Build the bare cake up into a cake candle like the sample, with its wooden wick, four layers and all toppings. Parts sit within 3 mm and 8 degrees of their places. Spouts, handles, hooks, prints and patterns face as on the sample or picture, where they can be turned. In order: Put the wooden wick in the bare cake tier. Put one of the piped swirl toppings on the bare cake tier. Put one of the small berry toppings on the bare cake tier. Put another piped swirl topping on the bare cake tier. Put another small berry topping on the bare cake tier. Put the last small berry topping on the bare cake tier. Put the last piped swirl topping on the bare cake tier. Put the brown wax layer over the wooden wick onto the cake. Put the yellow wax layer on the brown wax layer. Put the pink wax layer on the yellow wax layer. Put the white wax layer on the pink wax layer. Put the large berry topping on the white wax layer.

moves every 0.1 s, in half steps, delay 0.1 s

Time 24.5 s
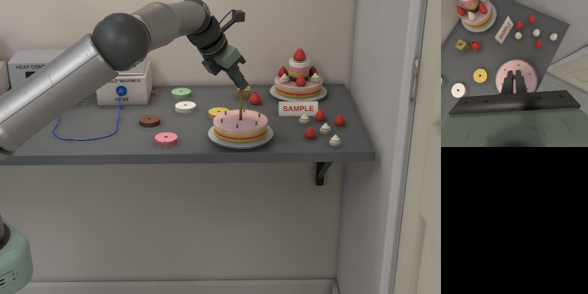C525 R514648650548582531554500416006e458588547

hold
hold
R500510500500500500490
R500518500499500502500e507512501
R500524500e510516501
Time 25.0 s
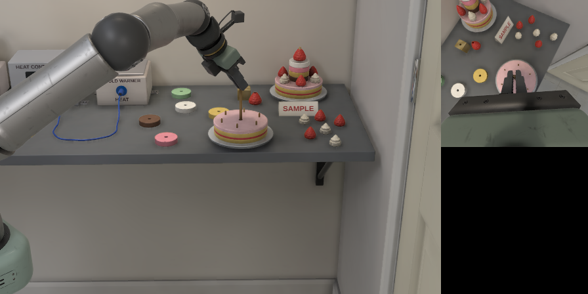C525 R514649650548582531554500416005e458588547

R500526500
R500522500
hold
hold
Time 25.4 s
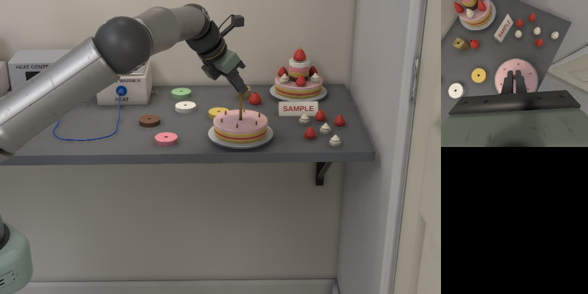C525 R514651650548582531554500416005e459589547

hold
R501516498
R501520498
hold
R502518501497500503500
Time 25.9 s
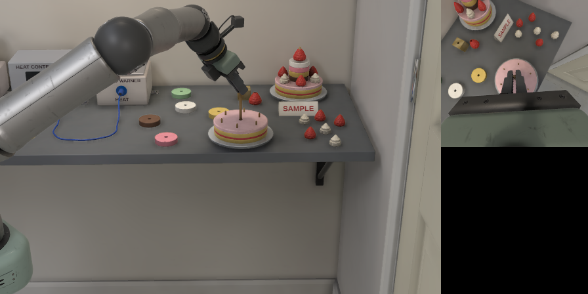C525 R514651650548582531554500416005e459589546

hold
hold
R501508498
R501500498500500500513
R500498500
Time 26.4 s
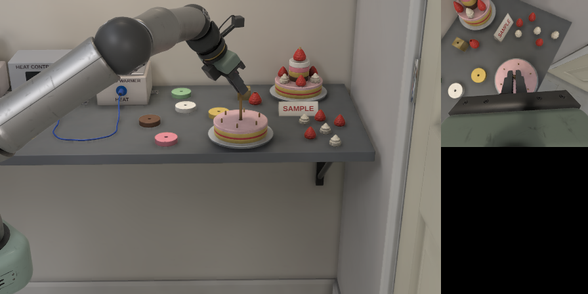C525 R514651650548582531554500416005e459589546

R500498500
hold
R497498497
R484492488
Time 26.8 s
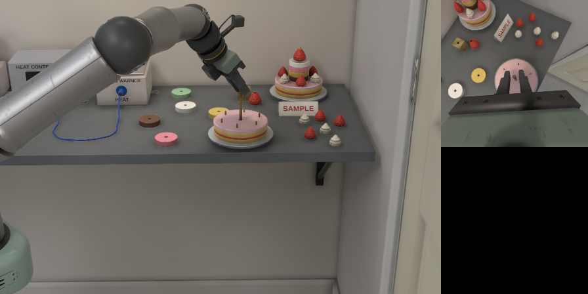C525 R514651650548582531554500416018e459589546

R472480481
R473456482501500498500
R488440492503496497500
R523454510504492495500
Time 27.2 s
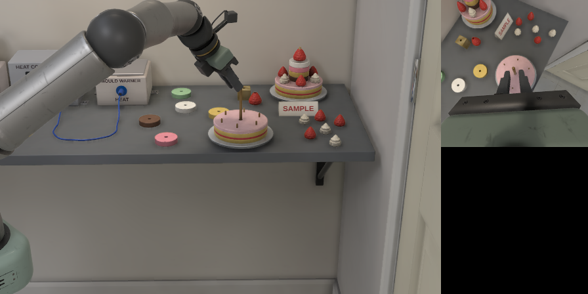C525 R510646647549582531554500416018e456584543

R561482527507490492516
R579514537505490491500
R582530540505490491500e536564535
R583540541508490491500
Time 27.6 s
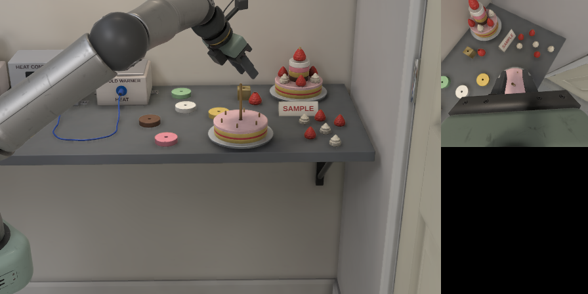C525 R522641652550577538561500420034e461592547

R586542541508490491500
R583540541506490490500
R581542542508490491500
R575552536508490491500
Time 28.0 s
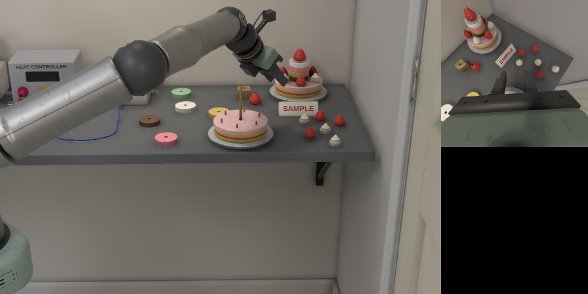C525 R541650661552572546566500425034e466608557

R563566531507490492500
R542568521505492494500
R522560511504496495500
R509536505
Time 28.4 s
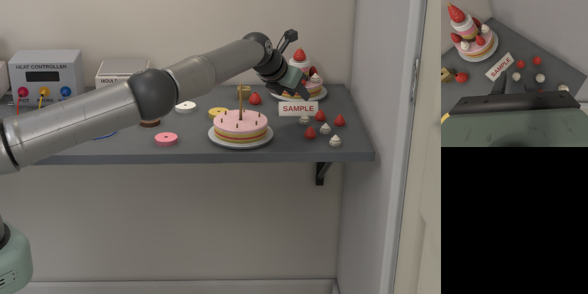C525 R552664667552568552571500430034e468622564

R503516503501500498500
hold
hold
hold
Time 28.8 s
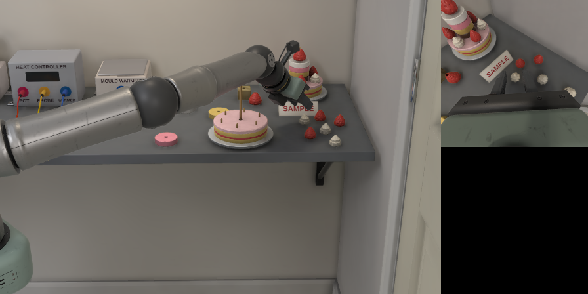C525 R553667667552567553571500430034e468623564

R506522505
R512544513
R512552513
R509544508
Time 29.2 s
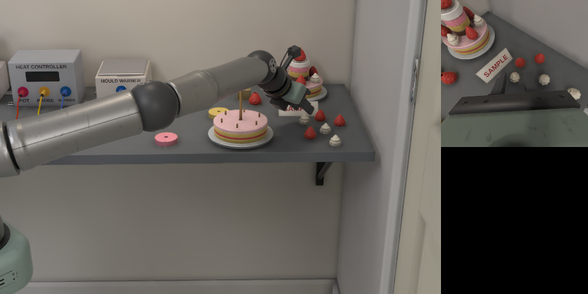C525 R555674669552567553571500430034e468629568

R506528505
R503512503
hold
R500500500
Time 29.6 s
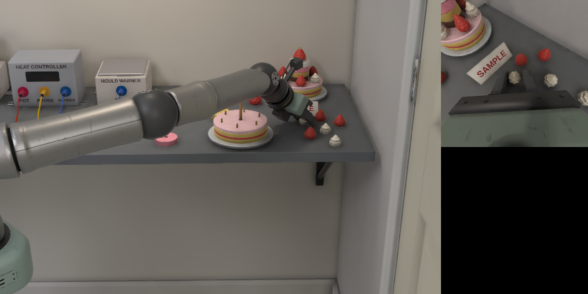C525 R556679670552567553571500430034e467632570

R500500500500500500497
hold
R500500500500500500497
hold
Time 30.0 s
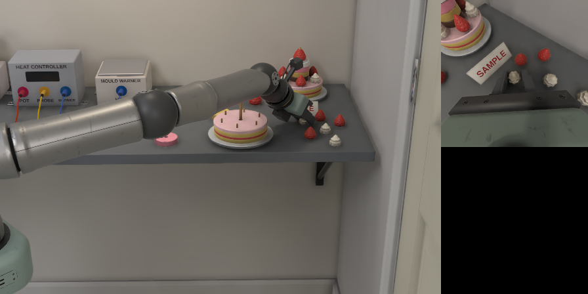C525 R556679670552567553571500430028e467632570

R500500500500500500497
hold
hold
hold
R496486499
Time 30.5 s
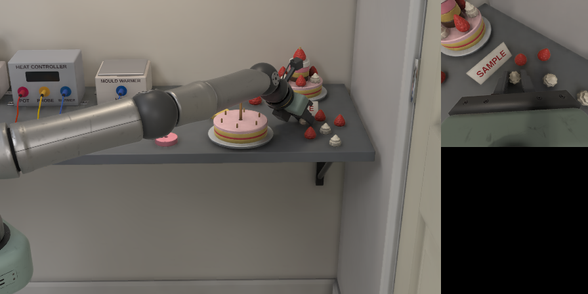C525 R556679670552567553571500430027e467632570

R491458495
R485428487
R478410483
R469402481
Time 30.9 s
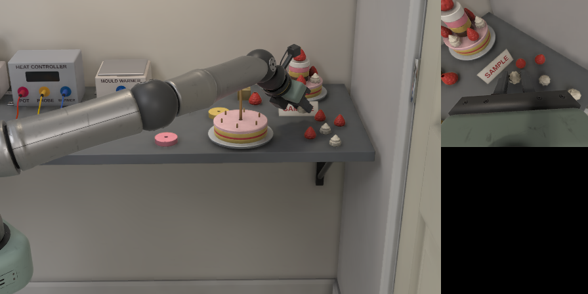C525 R553665667552567553571500430027e468621564

R460404478
R449412476e492432448
R433426476
R418442476
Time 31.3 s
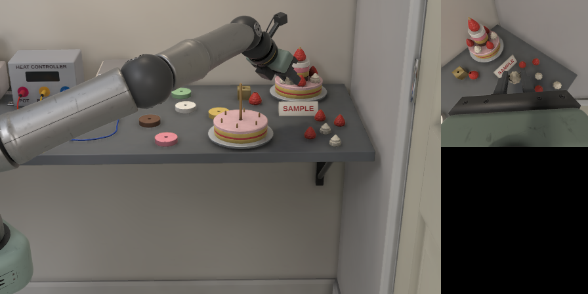C525 R541645662552567553571500430027e466605553

R405462475
R399476475
R398482474500502500500
R398496477e466442462
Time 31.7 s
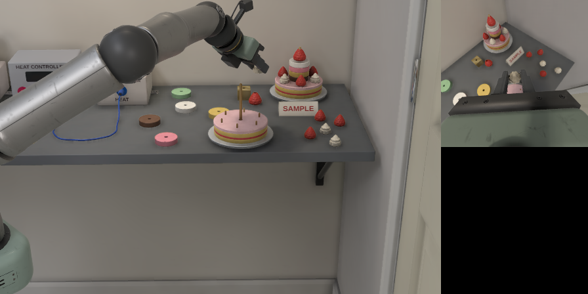C525 R522639657553567553571500429027e461592544

R401518482
R427552495
R461582508
R490594518500500503500e526540525
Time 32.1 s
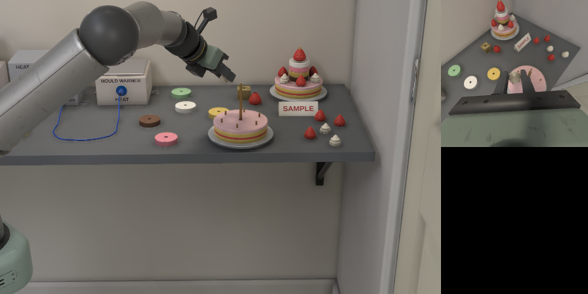C525 R504648655554566552570499429027e456584540

R504584517e530548524
R508556512e522536517
R505528507
hold
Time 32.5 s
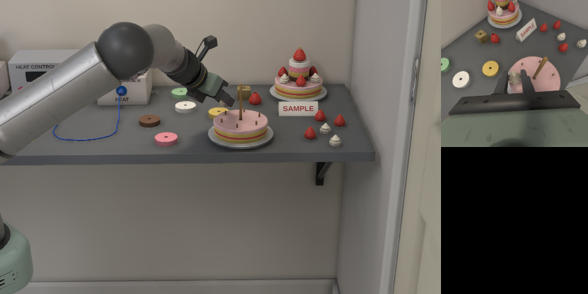C525 R505661658553567552570500429027e461591543

hold
hold
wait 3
R500514500
R502526501
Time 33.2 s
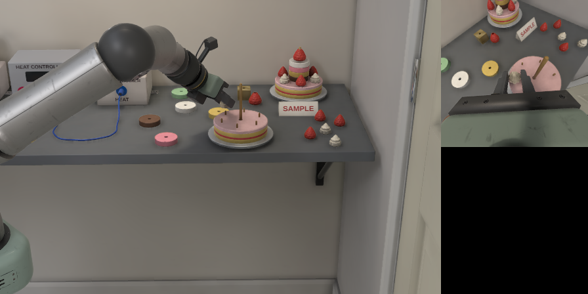C525 R505663658553567552570500429027e461592543

R502528501
R500522500
R498514499
hold
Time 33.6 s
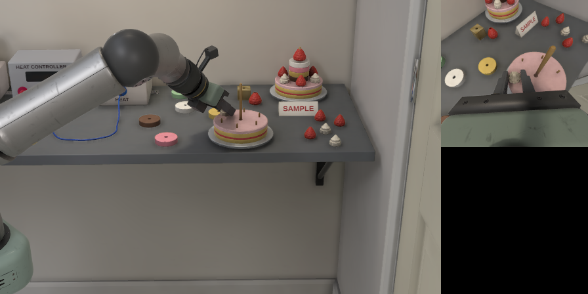C525 R505667658553567552570500429027e462594544

R500504500
hold
R500504500499500502505
hold
hold
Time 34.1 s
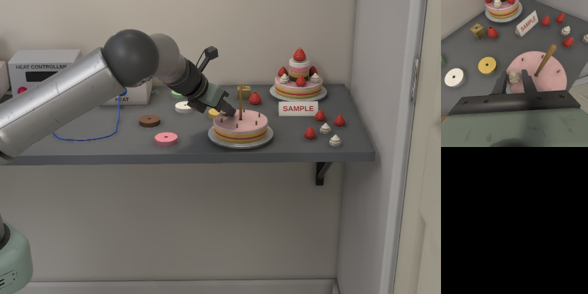C525 R505667658553567552570500429032e462594544

hold
R500500500
R498480499
R494456495
R489432488501500498500
R489418479503500497500e471452469
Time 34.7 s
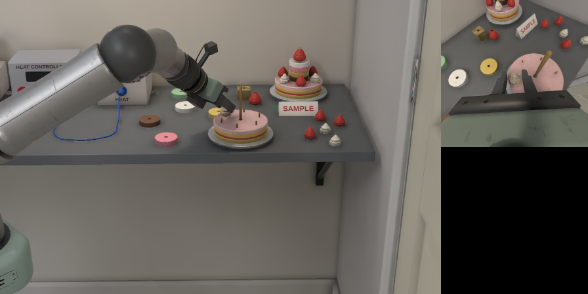C525 R504661657553567552570500429032e459588542

R497410479503502497500e471456469
R513412485503502497505e474464475
R548432500505502494500e492490493
R579456513505502494500e512518511
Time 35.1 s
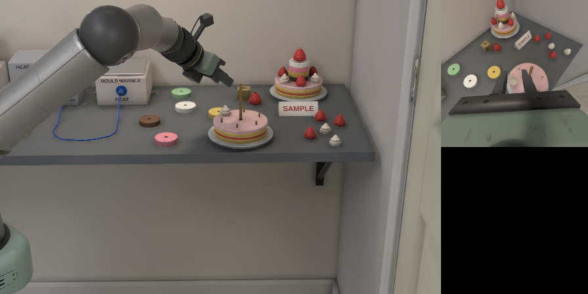C525 R505642653555564553570500428037e454582537

R592474522505504494500e524534524
R595478525507504492500
R598480525507502492500
R598482525507502492500
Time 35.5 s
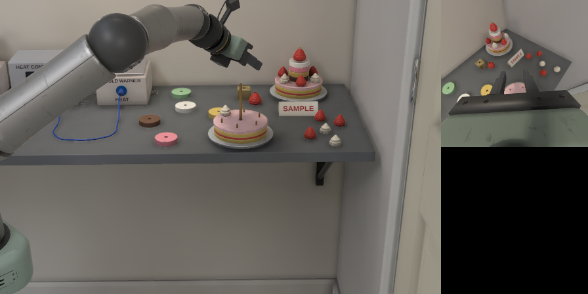C525 R526635658559559555568500426037e460590544

R596488524507504492500
R597498526507504492500
R588520527505502494500
R578546526505502494500
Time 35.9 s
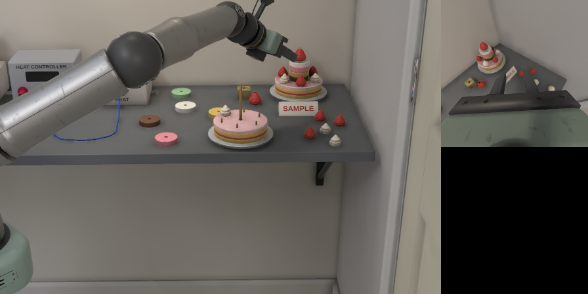C525 R547634664563554556566500425037e464603555

R562570523
R545586521501502496500
R531594519
R522594517503500497500
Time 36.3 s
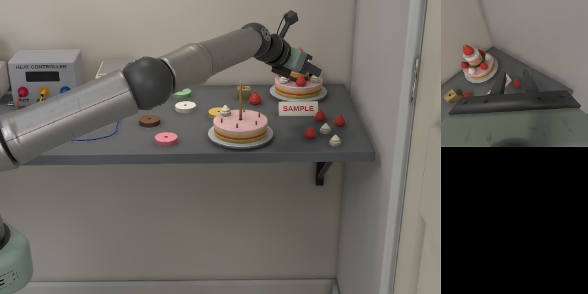C525 R559650668565551556565500424037e467618564

R519582512
R515566508
R506538505
R503514503
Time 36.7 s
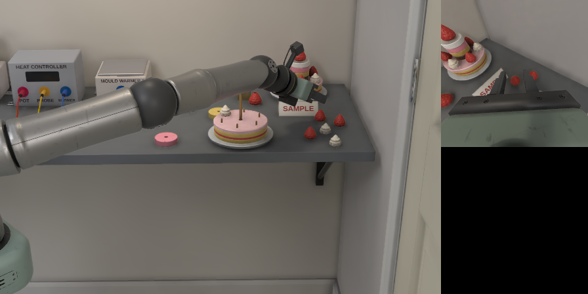C525 R563667671565550557566500424037e467627569

hold
R500500500
hold
hold
hold
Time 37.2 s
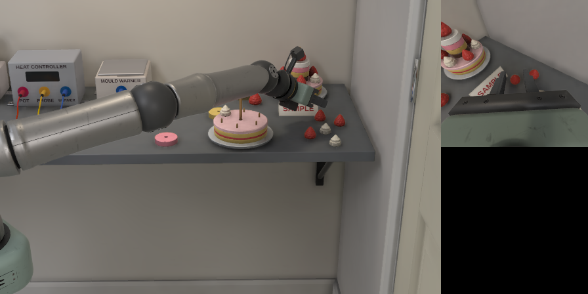C525 R563667671565550557565500424037e467627569

R506516505
R511532512
R511542515
R512538511
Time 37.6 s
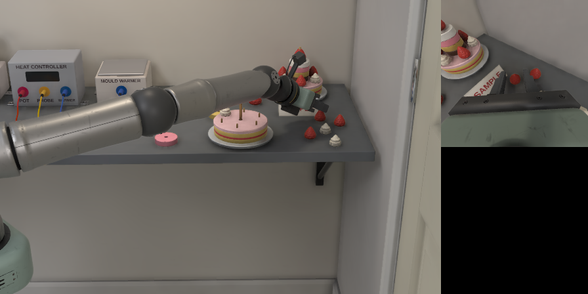C525 R565673673565550557565500424037e466633573

R509532508
R505524504
R502512501
R502506501
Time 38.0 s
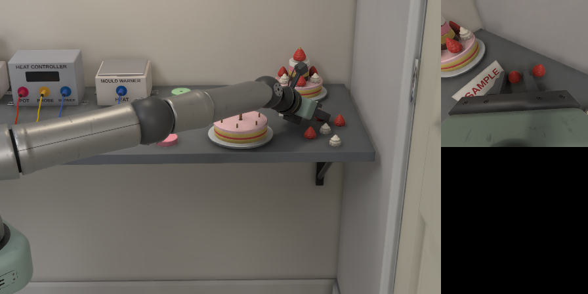C525 R566678674565550557566500424037e465638577

hold
hold
R501500498500502500497
hold
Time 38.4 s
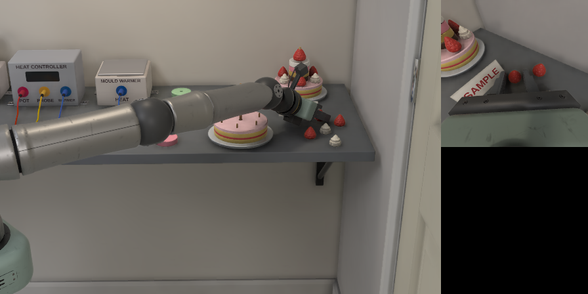C525 R567678674566550556565500424034e464639578

R499500502500500500497
hold
R500500500500500500497
hold
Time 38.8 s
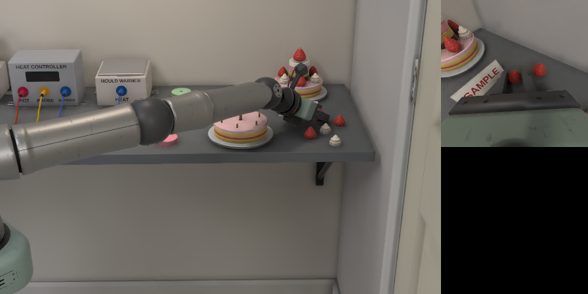C525 R566678674566550556565500424028e464639578

hold
hold
R497474497
R495446496
R494422495500502500500
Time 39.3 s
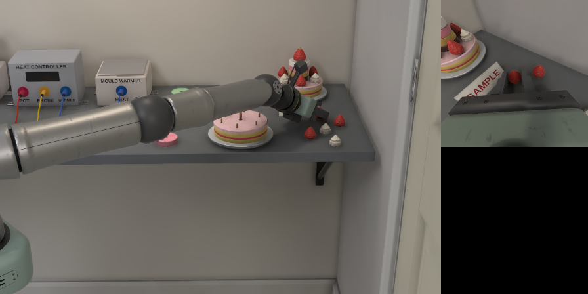C525 R566672673566550556565500424028e465634576

R493412499500506500500
R489402498500508500500
R480406496500508500500
R458420490500514500500e497424468
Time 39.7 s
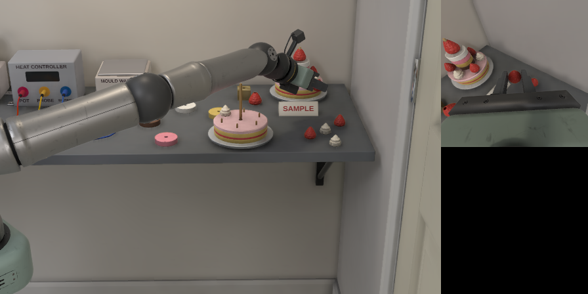C525 R563652673569550553561500421028e464621573

R437438484500520500500
R419462480500522500500
R411486475500524500500
R406498473500526500500
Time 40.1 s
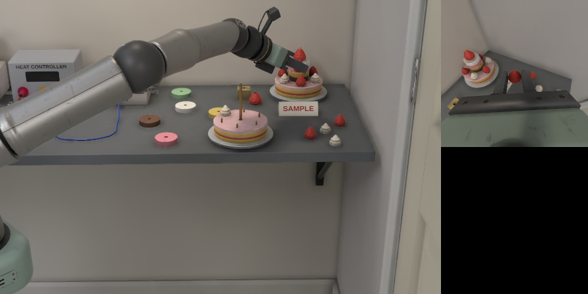C525 R549643669576550543549500413028e462606566

R406502476499526502500
R406510476500524503500
R409522479500524503500
R422548482499524502500
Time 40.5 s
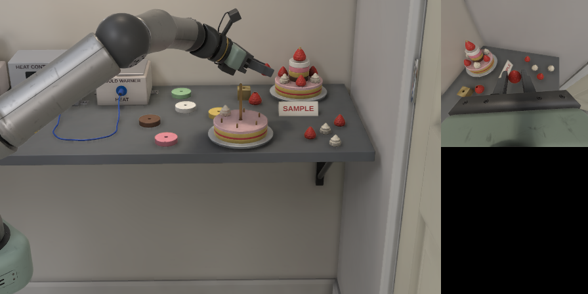C525 R526645663583550526530500404028e455591564

R441570488499520502500e499516526
R464574492499512502500e510530522
R484562497500508500500
R493540499
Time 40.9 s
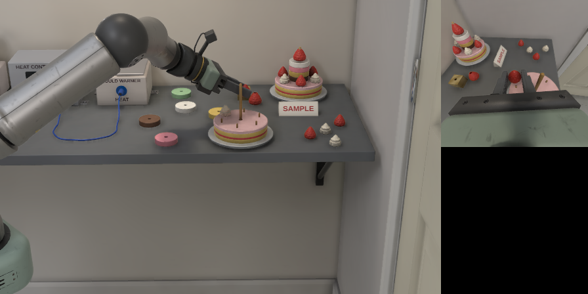C525 R517659661585550517519500402028e456595569

R497518500
hold
hold
hold
hold
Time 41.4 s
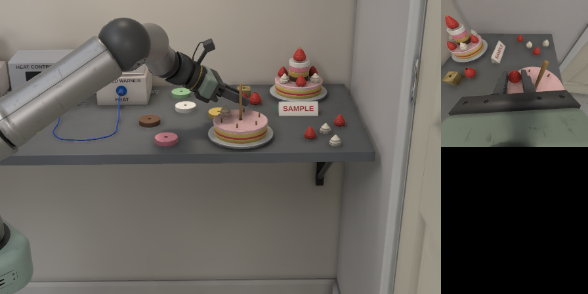C525 R517661661585550516519500402028e456596569

hold
R500512500
R500524500
R500528500
R500522500
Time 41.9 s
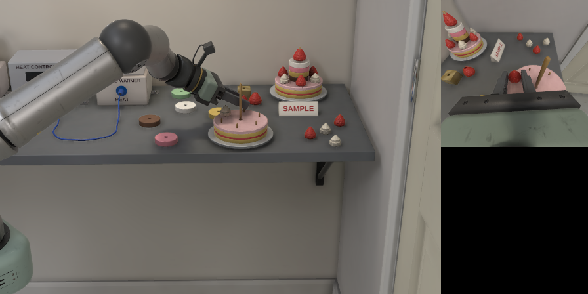C525 R517665661585550516519500402028e457598570

R500514500
hold
hold
R500502500500500500505
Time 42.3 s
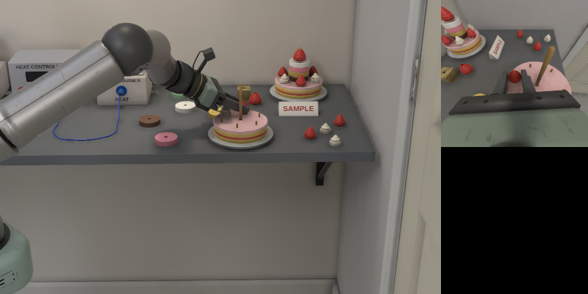C525 R517667661585550516519500402028e457599571

hold
hold
R500500500
R498488499
R496468499
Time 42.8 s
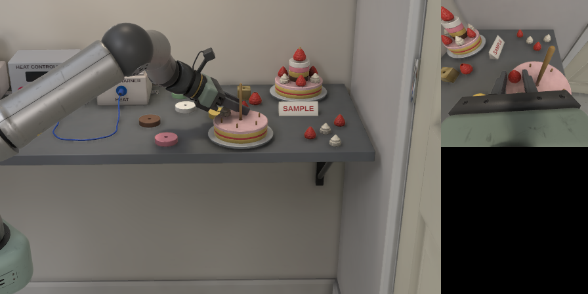C525 R517667661585550516519500402033e457598570

R496444499
R500424500499498502500
R504410498500496503500
R507404498500494503500e485460471
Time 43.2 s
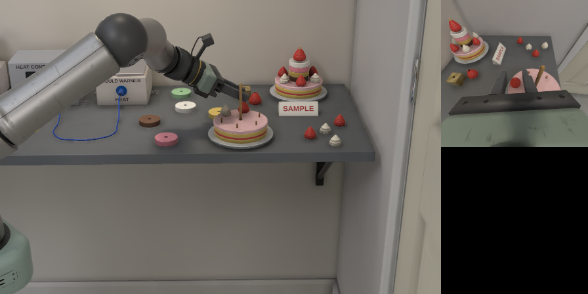C525 R516656661585550517519500402033e455592568

R522416496499490504500e494472468
R548440491498486506500e505488464
R570478487498482509500
R578522486498480509500
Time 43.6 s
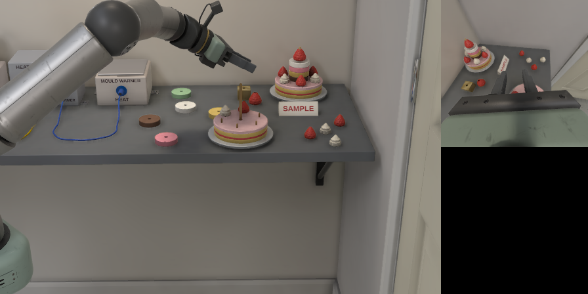C525 R524637659581554524528500404033e454587559

R580550485498480509500
R577556485496480507500
R578556484496482507500
R577558485496482507500
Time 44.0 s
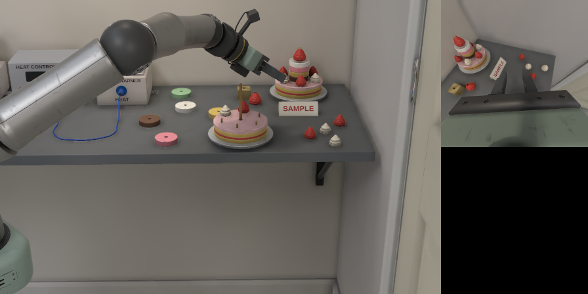C525 R541647656573560534542500409033e462598555

R577558485496482507500
R577556485496482507500
R566556489495482506500
R550554491496484505500
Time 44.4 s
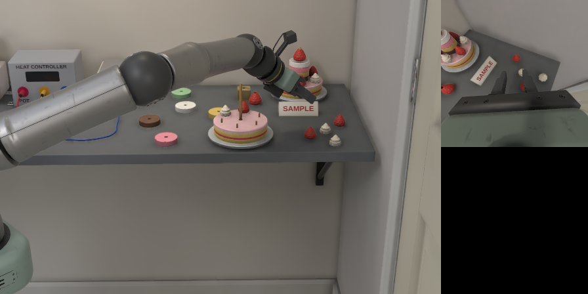C525 R558660653564565541554500416033e468614556

R531540495499490502500
R514520496
R503504500
R501500498500500500500
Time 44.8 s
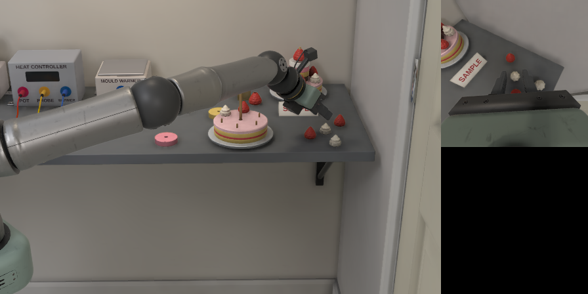C525 R564667652560567544559500419033e470621558

hold
R500498500
hold
hold
hold
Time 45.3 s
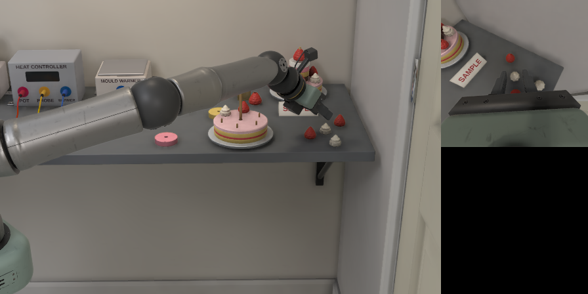C525 R564667652560567544559500419033e470621558

R509522508
R517544515
R514554515
R511544509
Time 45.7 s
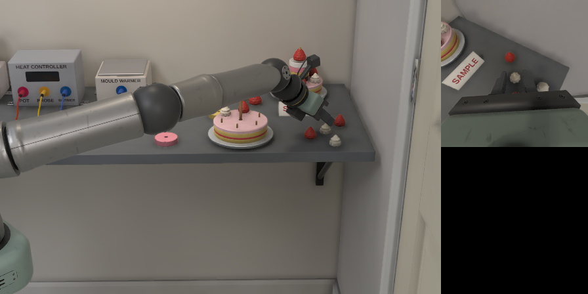C525 R566675654560567544559500420033e469627563

R506528505
R503512503
hold
hold
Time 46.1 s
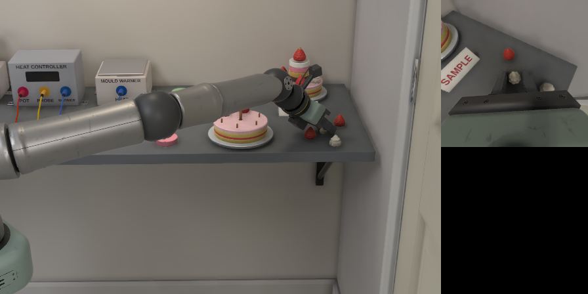C525 R568679654560567544559500419033e469630565

R500500500499500502497
R500500500499500502496
hold
R498500499500500500497
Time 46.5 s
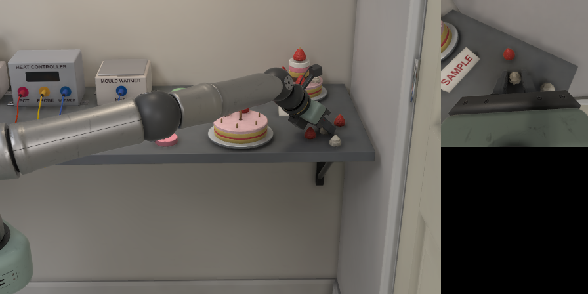C525 R567679655559567544559500419029e469630565

hold
R501500498500500500497
hold
hold
